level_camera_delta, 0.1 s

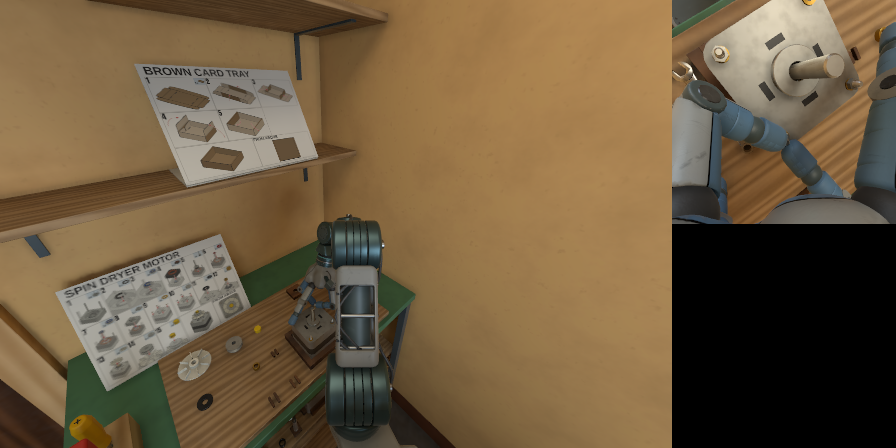R -71 630 534, -22 91 -34, -83 0 55, 1, tips 0 -10 128, 110 0 150, 0 10 128, -109 0 150. Base. Camera 728, 0 50 87, 100 0 0

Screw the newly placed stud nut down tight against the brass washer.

R500499500500500500499t500515484i495500504m500479473r507500504 B500500500
